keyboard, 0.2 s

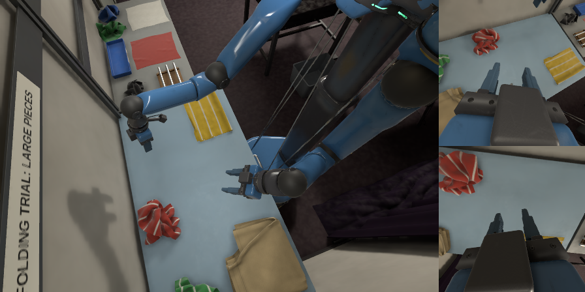R -333 760 352, -17 98 -13, -59 0 81, 43. L 5 689 175, -74 64 18, 24 0 97, 51. Base. Camera 1826, -4 91 41, 100 4 0

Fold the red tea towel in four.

L> d1 B 5 54 1.3
